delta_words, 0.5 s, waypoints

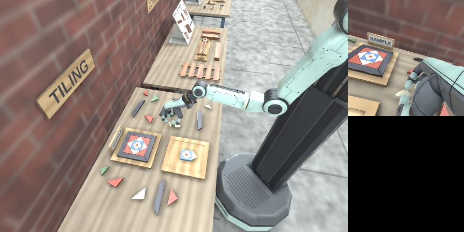R -23 845 722, -14 94 -31, -92 0 40, 10, tips 23 35 130, 24 73 132, 8 54 76, -13 51 67. Base. Camera 894, 0 74 68, 100 0 0

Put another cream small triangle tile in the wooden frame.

R right 31 down 3 near 137 tipnear 1 ccw 3 close 10t500507497i501492496m500500500r500499500 B500500500
